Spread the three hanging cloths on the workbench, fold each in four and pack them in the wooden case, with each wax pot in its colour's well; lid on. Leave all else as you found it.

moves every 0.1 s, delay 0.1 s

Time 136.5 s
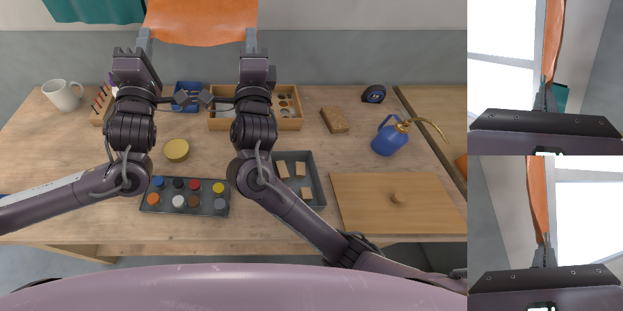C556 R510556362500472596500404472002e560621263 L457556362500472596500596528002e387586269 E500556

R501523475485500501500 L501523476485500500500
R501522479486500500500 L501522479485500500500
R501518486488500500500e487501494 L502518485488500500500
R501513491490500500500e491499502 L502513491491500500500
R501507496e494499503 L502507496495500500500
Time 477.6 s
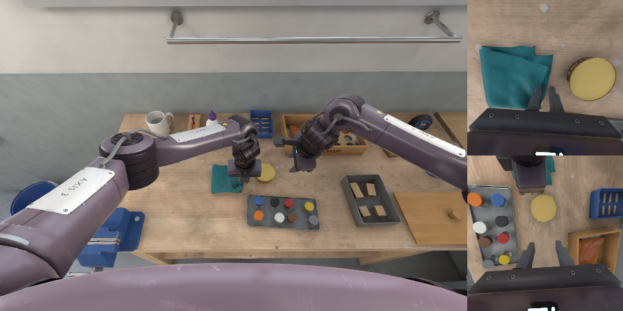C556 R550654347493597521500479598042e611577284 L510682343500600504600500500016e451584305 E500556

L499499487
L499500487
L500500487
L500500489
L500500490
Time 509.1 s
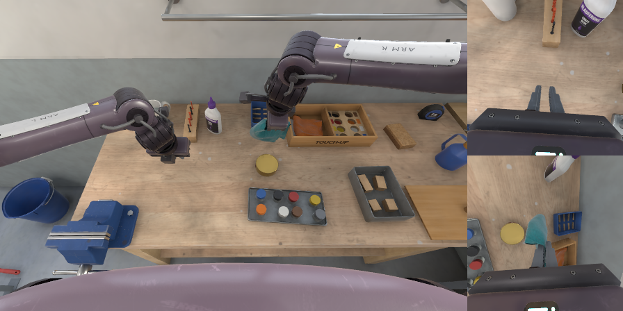C556 R533623368500591542500458591003e594538304 L456646350500594533600500500016e393565290 E500556

R524499502503500500500
R523499502503500500500
R518499501503500500500
R513499501
R506499500501499500500
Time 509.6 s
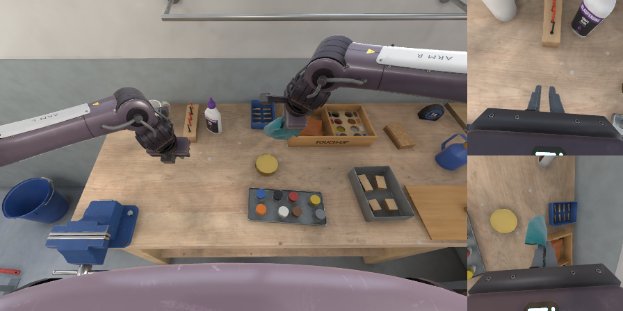C556 R543623370500589546500454589003e603539298 L456646350500594533600500500016e392565290 E500556

hold
R500499499
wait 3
R499499499
hold
hold
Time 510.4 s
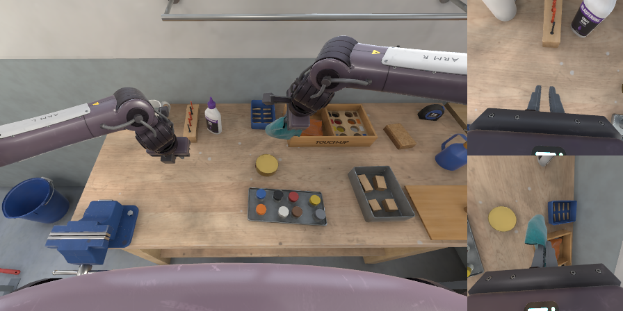C556 R543623370499588547500453588003e603539298 L456646350500594533600500500016e393565290 E500556

hold
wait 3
R500498499
Re498503501 L500498499e501504502
Re498506500 Le501508502
R500499498e499509499 Le500510502
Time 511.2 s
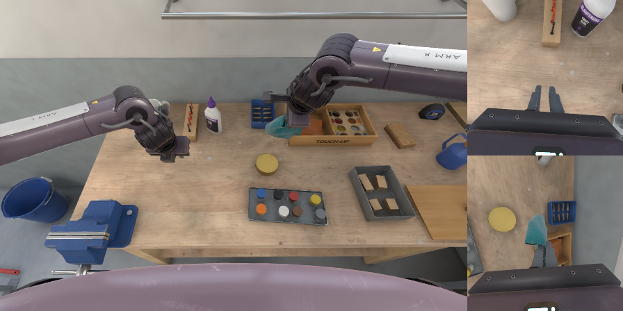C556 R543620370499588547499453588003e603537298 L456643350500594534600500500016e392564290 E500556

Re499510499 Le501510503
Re499511499 Le501511503
Re498511499 Le501512502
Re498511500 L500499499e501512502
R500499499e498511500 Le501510503
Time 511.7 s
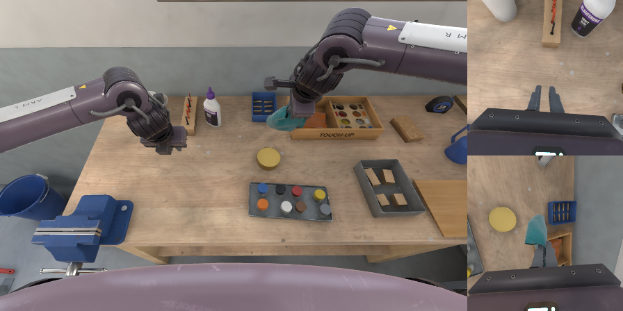C556 R543610370499588547500453588003e604533296 L456634350500594534600500500016e392560291 E500556

Re498509500 Le502508503
L500500499
R500499499e498504501 Le502504502
hold
hold
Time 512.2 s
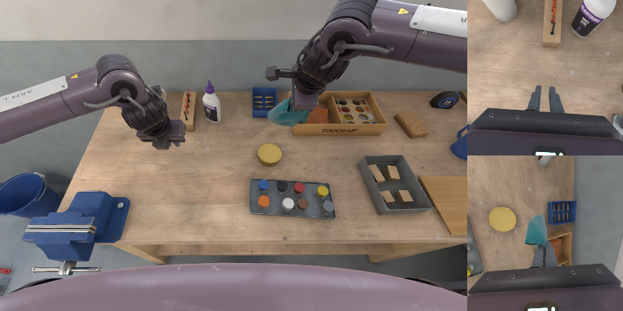C556 R543605370499588547500453588003e603531296 L456629350500594533600500500016e392558291 E500556

hold
hold
hold
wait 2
R504496501501500500500
R510493504
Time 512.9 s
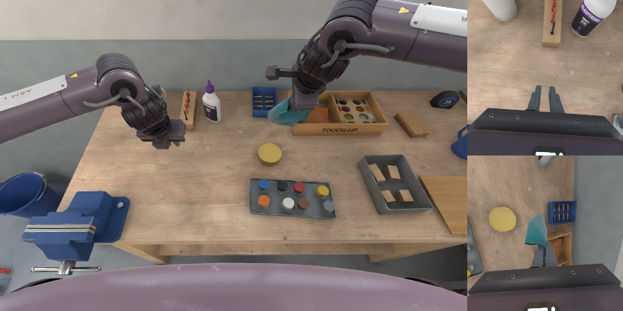C556 R544605370499588547499453588003e604531295 L456629350500594533600500500016e392558291 E500556

R517491508502501500500
R522491511
R523494514502500500500
R523497515503500500500
R524499515
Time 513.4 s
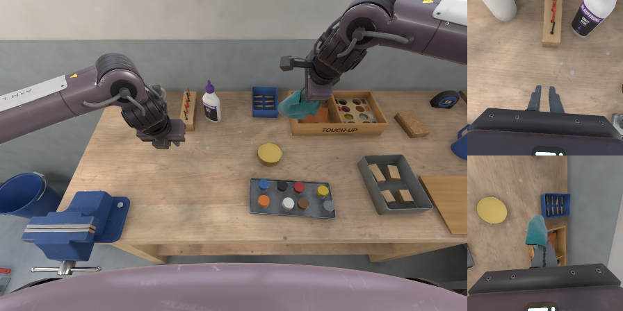C556 R554602377500587549500451587003e608532292 L456629350500594534600500500016e392558291 E500556

R524499516502500500500
R522499517502500500500
R521499517503500500500e500501501
R520500518503500499500e498499502
R519500519503500500500
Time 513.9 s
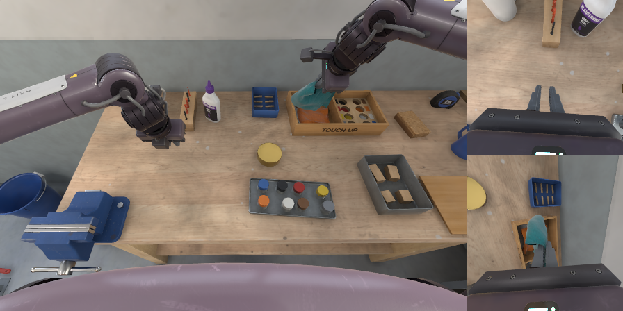C556 R566602386500585553500447585003e610533290 L456629350500594533600500500016e392558291 E500556

R518502520503500500500
R517505521503500500500
R515506521504500500500
R513508522504500500500
R509510522
